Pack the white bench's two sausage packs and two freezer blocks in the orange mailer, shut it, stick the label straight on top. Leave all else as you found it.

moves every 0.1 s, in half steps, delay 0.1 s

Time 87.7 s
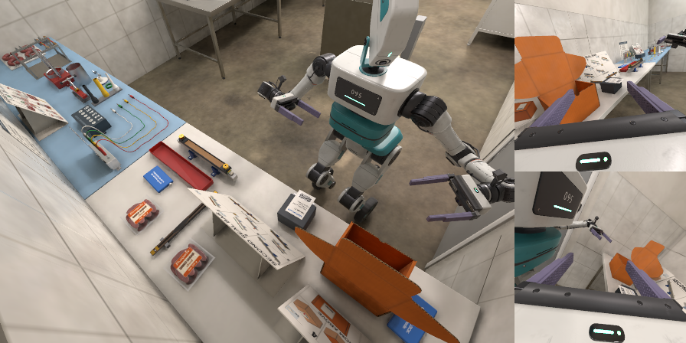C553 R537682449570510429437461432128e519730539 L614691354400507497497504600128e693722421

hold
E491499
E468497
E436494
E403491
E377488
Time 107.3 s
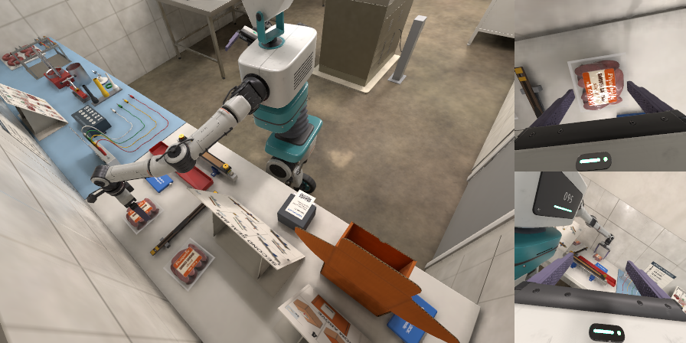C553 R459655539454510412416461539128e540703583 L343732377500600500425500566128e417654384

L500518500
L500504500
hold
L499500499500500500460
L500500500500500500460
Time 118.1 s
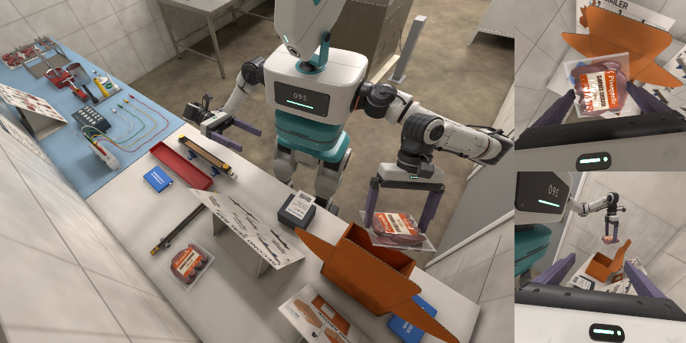C553 R476656398583511446451468419109e436702485 L573662317490587452401496513125e642642366

R437508453517534494500 L490540488511522494500
R439510454517534494500 L489548485515526492500
R437510456515534495500 L488552484515530492500
R436512460517534494500 L488556484514530491500
R435512464517534494500e487488505 L488556484515530489500
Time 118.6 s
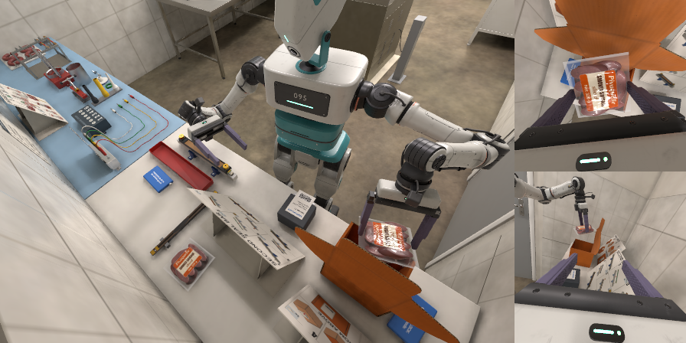C553 R459658385563517424426483435109e432698489 L571675314488593466406500534125e641645364

R435514470517532494500e487488505 L489552485515530489500
R432514473515534495500e485486508 L489550485515528492500
R431516480515534495500e485484511 L492542488511524494500
R433518484517534494500e486484509 L495534490508518494500
R430518487517534494500e486482506 L495522493507514495500
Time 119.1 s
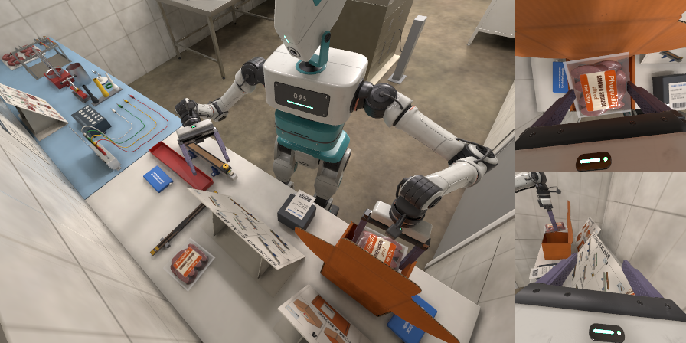C553 R441662377539527412409497459109e428695491 L568689309488598483419501558125e634650359

R429520492515532495500e486484506 L497514494506510497500
R428522499515532495500e486484506 L498506496
R428522502518534495500e486484506
R428522507518534495500 L500498500500500500500
R431524510517534494500
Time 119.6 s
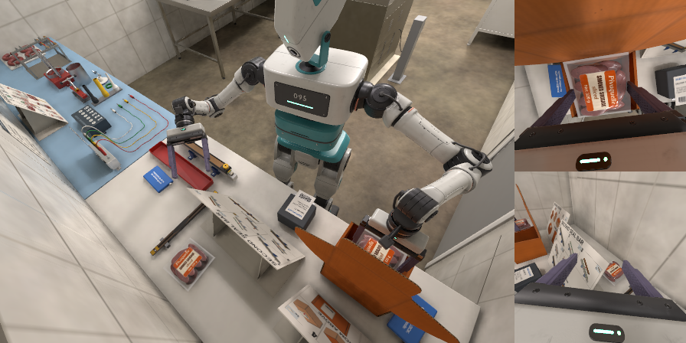C553 R422668375512540409401506489109e424690492 L567693308490599488424500564125e632652357

R431526513517534494500
R433524517515532495500
R434522524515532495500
R439522528517534494500
R442520531518534495500
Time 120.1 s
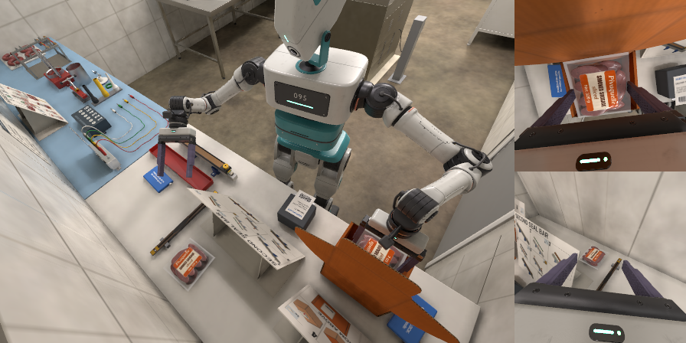C553 R403674379488553416403511521109e421686493 L567694308490599488424500565125e632652357

R443520535518532495500
R445522539517532494500
R448522545517534494500e490488496
R451520547517534494500e491488495
R453518551518532495500e489484498
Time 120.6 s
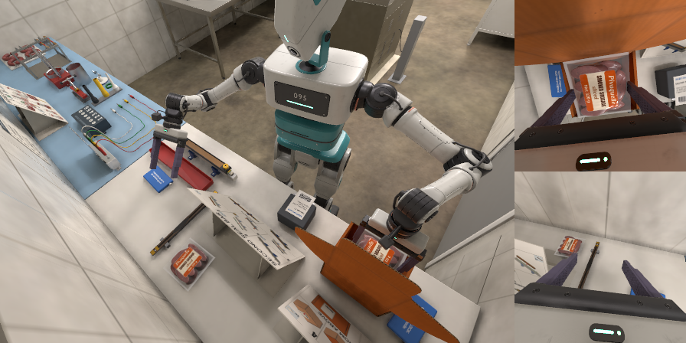C553 R388680389467567433415511552109e418681493 L567693308490599488424500565125e632652357

R454520553518532495500
R456518554517532494500
R456518554517534494500
R460516553515532495500e487474502
R469516542514526497500e485466511
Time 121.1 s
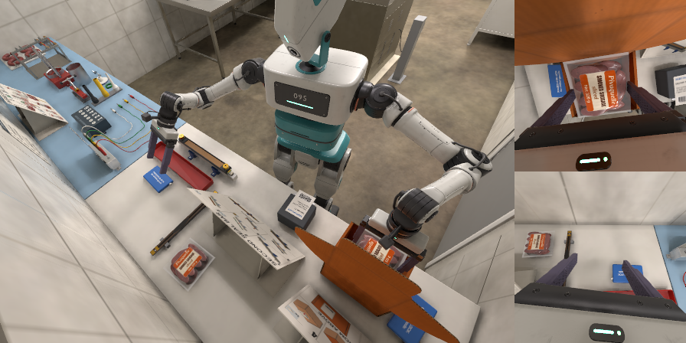C553 R374686405454579460439504579109e414675493 L567693308490599488424500565125e632652357

R476510532510518498500e485464513
R487506518506508497500e492478509
R496500504501502499500
R500500500
hold
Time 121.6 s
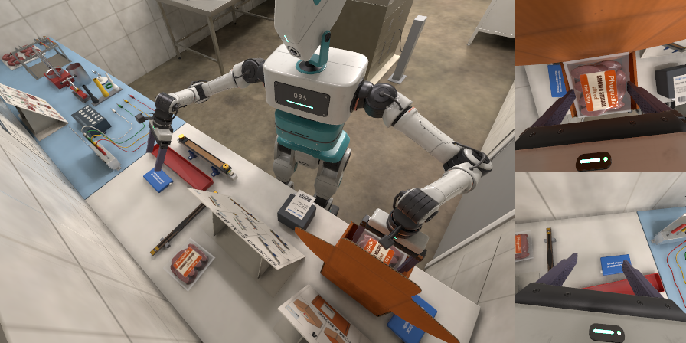C553 R370688410451582470448500585109e412670495 L567693308490599488424500565125e632652357

R500502500500502500500 L500500500
R490508502500510500500 L499508501
R480518506500522500500e497496492 L499522501
R473526508500530500500e491484492 L501540501
R469528510500536500500e490482488 L501556501
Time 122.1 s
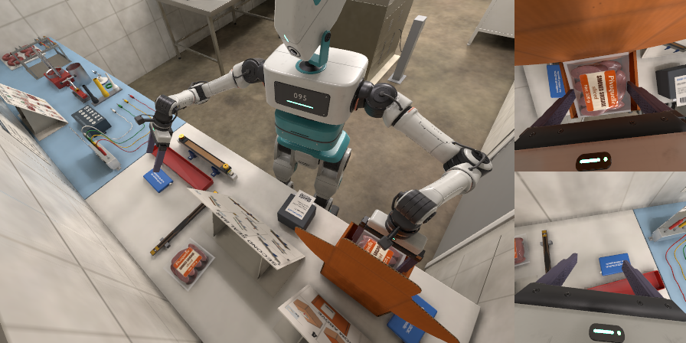C553 R368690411449582474455500589109e412670494 L567696308490599488424500565125e632652358

R468530511500538500500e492492479 L500574503
R468530511500538500500e493494475 L500588503
R472530510500536500500e493490475 L500592503
R475530510499536501500e492486473 L500588503
R478530512499538501500e493488472 L500576503
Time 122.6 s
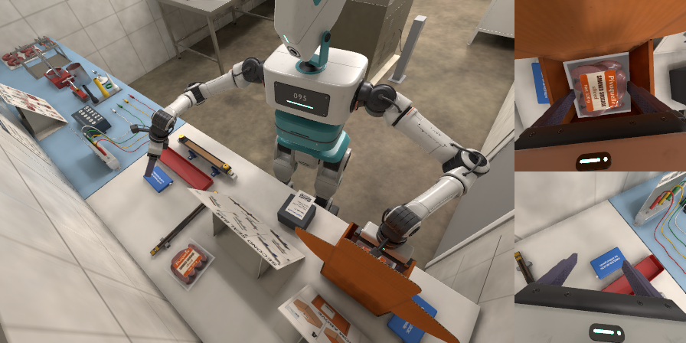C553 R359698414444582494489500599109e410667488 L567717308490599488424500565125e634657361

R481530512500538500500e493488469 L500562503
R485530511500536500500e494488465 L501548501
R489532509500536500500e496490463 L501540501500500500510
R492530509500538500500e496488463 L500520500
R495530509500538500500e497488462
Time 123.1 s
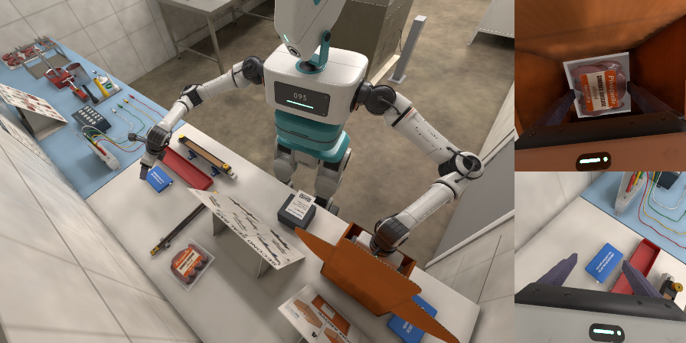C553 R354706416445582514524500597109e408664479 L567734309490599488424500564125e634661362

R498530509500536500500e498488463
R499530507500536500500e500488462
R500530508500536500500e503494459
R500528506500536500500e505494459 L500500500
R502522504500528500500e504494466
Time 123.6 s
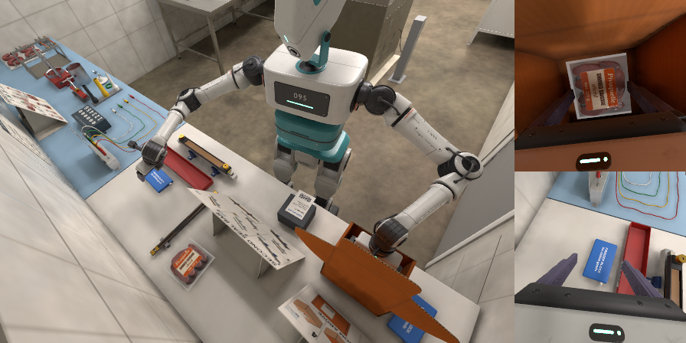C553 R353715419453582533557500582109e408661468 L567735309490599488424500564128e634662362

R502512504499518501500e501494479
R500506503500510500500e501492493
R500504500e500492494
hold
hold
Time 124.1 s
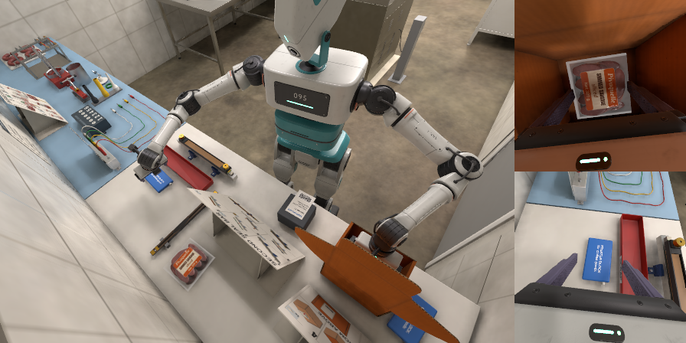C553 R354718420459582540570500572109e409659463 L567735309490599488424500564128e634662362

hold
R499500501
hold
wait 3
R492522506 L500468500
R486544512 L500434500
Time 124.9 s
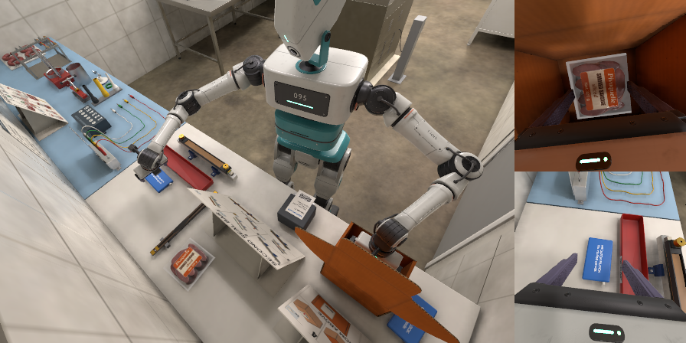C553 R353719420459582540569500572109e408659463 L567734309490599488424500565128e634662362

R482560516499498501500 L499408499
R479564516 L500398500
R481556515 L500394500
R488546510 L503394503
R490536507 L515400516
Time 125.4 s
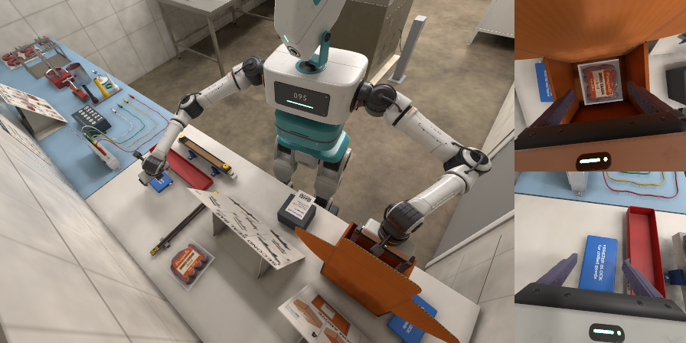C553 R348734424458582539569500573109e410664463 L567708309490599488424500565128e635655360

R492532506500500500460 L531408531
R496518504500500500460 L546420545500502500500
R499504501500500500460 L556428551
R500498500 L562432557
L560432558499500501500
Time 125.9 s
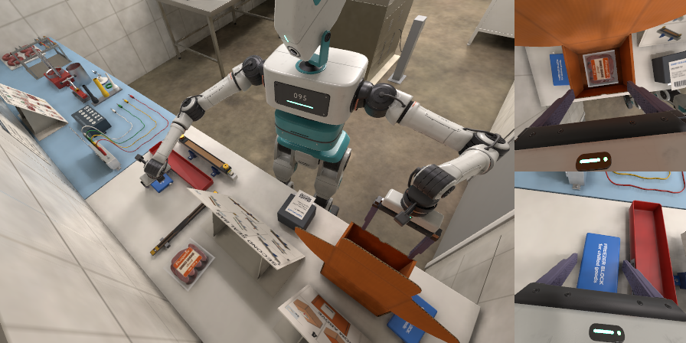C553 R347740425458582540569500572104e411666462 L578685319489599487424500565128e642645366

R500500500500500500460 L562432557
R500500500500498500490 L563432553500502503481
R500500500500500500490 L571436541500502503500e540456580
R500500500500500500490 L579440526496502504500e535464586
L586452501493504507500e526476578
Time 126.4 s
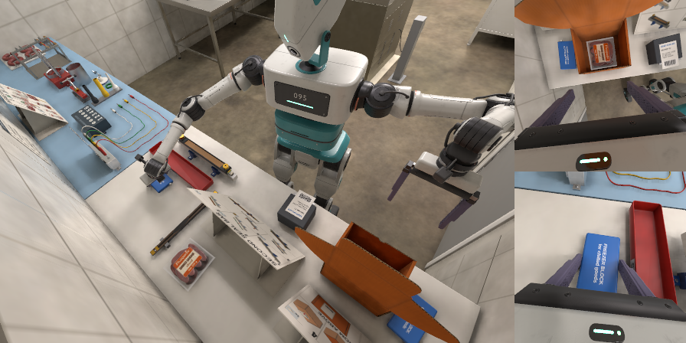C553 R347740425458582539569500573090e411666462 L599665333486598484425500566128e658629391

L590466474492506509500e518486563
L586486446489506512500
L575504428488506510500
L556526418488506508500
L535548415489506506500
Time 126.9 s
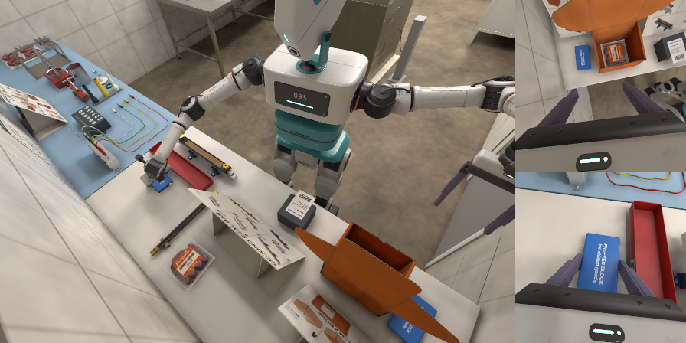C553 R347740425458582539569500573090e411666462 L618662321476594477429499570109e661627401

L509568419492504506500
L487578426494502503500
L475584433496500502500
L466588439
L462588441497500500500
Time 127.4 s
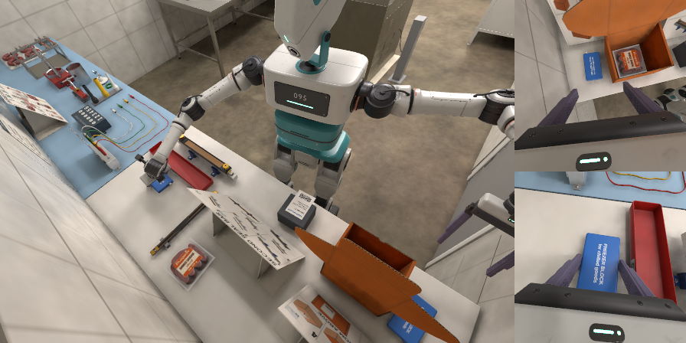C553 R347740425458582539569500573090e411666462 L618681301471592473431499572109e658631392

L462588441497500500500
L462588441497500500500
L461586442497500500500
L461586442497500500500
L464584445
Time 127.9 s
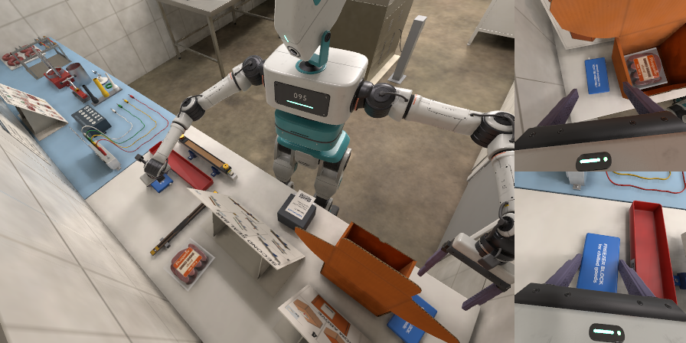C553 R347740425458582539569500573090e411666462 L607706284470591472431500573109e650640374

L470570456497500500500
L477550468
L487526482
L493510493
hold
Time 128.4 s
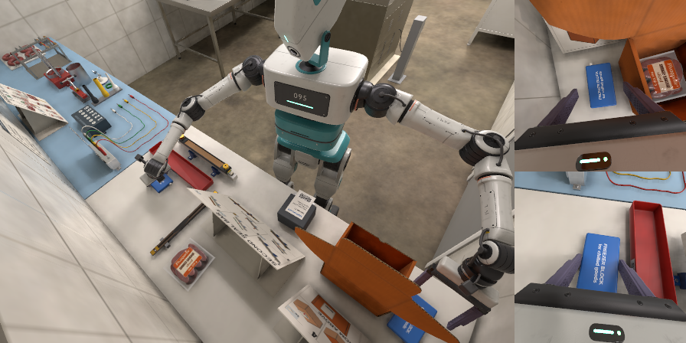C553 R347740425458582539569500573090e411666462 L603717276470591471432500573109e644646368

hold
hold
L500502500
hold
hold
R508474494 L494522495
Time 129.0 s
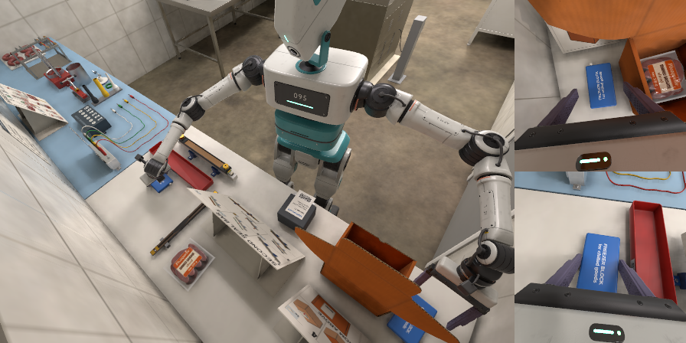C553 R347740425458582539569500573090e411666462 L603718276470591471431501573109e644646367

R515448487 L488546489500500503500
R516430480500500503500 L487564485
R515422475499500504500 L488568484
R507412474495498509500 L490560488
R502406474495496512500 L491548492e481516485
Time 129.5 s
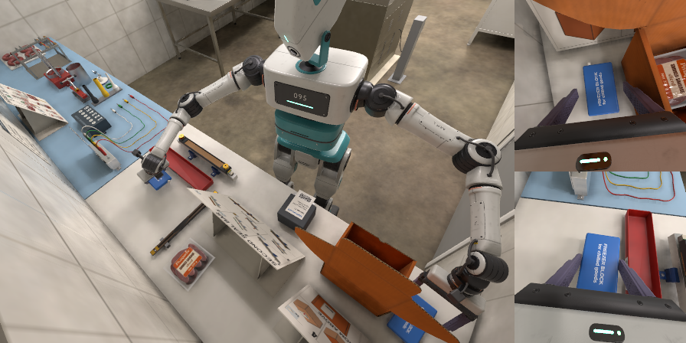C553 R350726421456581539568502573090e409662464 L600730273469591471432499573109e639652364

R500404473493496513500e490462505 L494538492e485510489
R499404472493496513500e490456502 L495532493499498499460
R499404472493494513500e492454500 L497520497500500500460
R499410472493494513500e493452499 L500506500500500500460
R499428477495496512500
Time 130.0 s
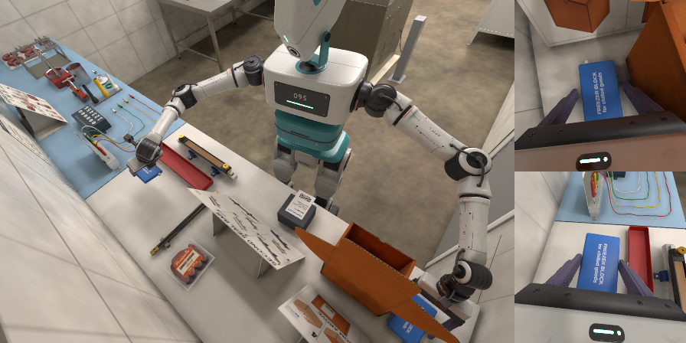C553 R350700413445578531564515576090e406651465 L598740272469591471431499573109e635655361

R498448485496498507500 L500500500
R500472492499498504500
L500500500
hold
L500500500500500500460
